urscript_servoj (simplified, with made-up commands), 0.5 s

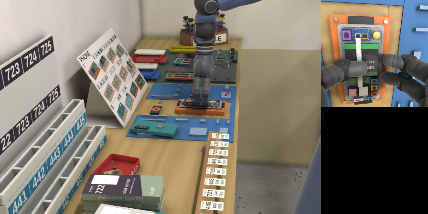R joints 114 47 -121 103 -71 20 22, 751 -312 31, -7 12 -99, -53 84 14, 22, tips 0 -23 158, 15 22 160, -15 21 160. Torso joints 550. Camera -144 774 657, 65 -64 -41, -71 -70 -4
servoj([1.9820, 0.8126, -2.1103, 1.7893, -1.2307, 0.3456, 0.3860])
rq_move(219)
set_thumb([0.000, -0.023, 0.158])
set_index([0.015, 0.022, 0.160])
set_middle([-0.015, 0.021, 0.160])
set_torso([0.550])

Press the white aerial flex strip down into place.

servoj([1.9824, 0.8242, -2.1085, 1.7996, -1.2318, 0.3408, 0.4007])
rq_move(217)
set_thumb([0.000, -0.023, 0.159])
